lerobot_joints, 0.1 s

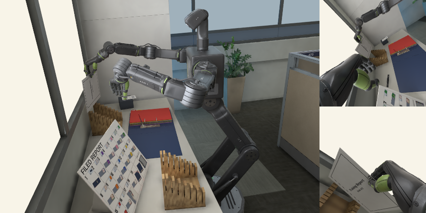R joints 94 29 -77 61 64 -58 27, 725 -184 379, 23 4 -97, 96 14 24, 0, tips 16 42 123, 20 52 125, 3 50 124, -12 48 120, -27 55 108. L joints 96 75 -78 100 130 -70 -45, 442 274 392, 9 -23 -97, -34 91 -25, 29, tips 15 -25 124, 21 -69 125, 4 -69 125, -12 -70 122, -27 -72 109. Torso joints 442. Base. Camera 244 1375 775, 3 -92 -38, -100 0 -7
{"right_j1.pos": 93.9, "right_j2.pos": 28.8, "right_j3.pos": -77.1, "right_j4.pos": 60.9, "right_j5.pos": 64.5, "right_j6.pos": -57.9, "right_j7.pos": 26.9, "right_grip.pos": 0, "right_thumb_x.pos": 15.5, "right_thumb_y.pos": 41.6, "right_thumb_z.pos": 123.3, "right_index_x.pos": 19.6, "right_index_y.pos": 52.4, "right_index_z.pos": 124.9, "right_middle_x.pos": 3.5, "right_middle_y.pos": 50.0, "right_middle_z.pos": 123.7, "right_ring_x.pos": -11.8, "right_ring_y.pos": 47.8, "right_ring_z.pos": 120.4, "right_little_x.pos": -27.3, "right_little_y.pos": 55.5, "right_little_z.pos": 108.4, "left_j1.pos": 96.5, "left_j2.pos": 75.0, "left_j3.pos": -78.0, "left_j4.pos": 99.6, "left_j5.pos": 130.2, "left_j6.pos": -69.7, "left_j7.pos": -45.2, "left_grip.pos": 30, "left_thumb_x.pos": 14.8, "left_thumb_y.pos": -24.7, "left_thumb_z.pos": 124.5, "left_index_x.pos": 21.0, "left_index_y.pos": -69.0, "left_index_z.pos": 125.4, "left_middle_x.pos": 4.1, "left_middle_y.pos": -69.1, "left_middle_z.pos": 125.2, "left_ring_x.pos": -12.4, "left_ring_y.pos": -69.6, "left_ring_z.pos": 121.7, "left_little_x.pos": -27.3, "left_little_y.pos": -71.6, "left_little_z.pos": 109.3, "t1.pos": 441.7, "forward.pos": 0.0, "left.pos": 0.0, "turn_left.pos": 0.0}

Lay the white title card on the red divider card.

{"right_j1.pos": 95.5, "right_j2.pos": 28.4, "right_j3.pos": -76.0, "right_j4.pos": 58.3, "right_j5.pos": 68.6, "right_j6.pos": -63.3, "right_j7.pos": 24.7, "right_grip.pos": 0, "right_thumb_x.pos": 20.6, "right_thumb_y.pos": 77.7, "right_thumb_z.pos": 101.8, "right_index_x.pos": 19.7, "right_index_y.pos": 33.3, "right_index_z.pos": 114.9, "right_middle_x.pos": 4.6, "right_middle_y.pos": 41.7, "right_middle_z.pos": 119.2, "right_ring_x.pos": -11.4, "right_ring_y.pos": 44.1, "right_ring_z.pos": 118.5, "right_little_x.pos": -27.5, "right_little_y.pos": 55.5, "right_little_z.pos": 108.4, "left_j1.pos": 96.5, "left_j2.pos": 75.0, "left_j3.pos": -78.0, "left_j4.pos": 99.6, "left_j5.pos": 130.2, "left_j6.pos": -69.6, "left_j7.pos": -45.2, "left_grip.pos": 30, "left_thumb_x.pos": 14.8, "left_thumb_y.pos": -24.8, "left_thumb_z.pos": 124.5, "left_index_x.pos": 20.9, "left_index_y.pos": -68.1, "left_index_z.pos": 125.6, "left_middle_x.pos": 4.1, "left_middle_y.pos": -69.4, "left_middle_z.pos": 125.2, "left_ring_x.pos": -12.4, "left_ring_y.pos": -70.3, "left_ring_z.pos": 121.7, "left_little_x.pos": -27.2, "left_little_y.pos": -71.4, "left_little_z.pos": 109.3, "t1.pos": 441.6, "forward.pos": 0.0, "left.pos": -0.1, "turn_left.pos": 0.0}
